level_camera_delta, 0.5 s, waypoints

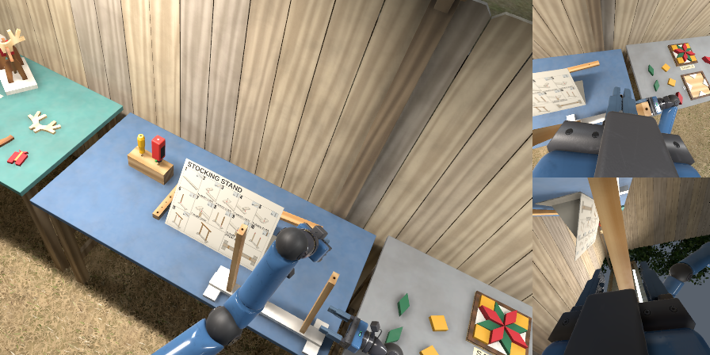R 406 1354 530, -89 0 46, -46 -1 -89, 66. L 309 1014 616, 54 70 48, 66 0 -75, 6. Base. Camera 1544, 12 77 63, 99 -15 0

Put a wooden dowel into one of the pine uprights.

R499500501501501499500 L551540438498517501494 B500500500
